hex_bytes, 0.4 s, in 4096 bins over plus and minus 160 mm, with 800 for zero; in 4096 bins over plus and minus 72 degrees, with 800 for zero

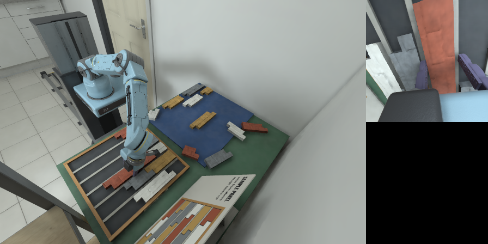R -157 663 303, -19 97 -18, -71 -1 70, 57. Camera 700, 5 74 67, 100 -7 0

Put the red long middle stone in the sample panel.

82A802761800800800296
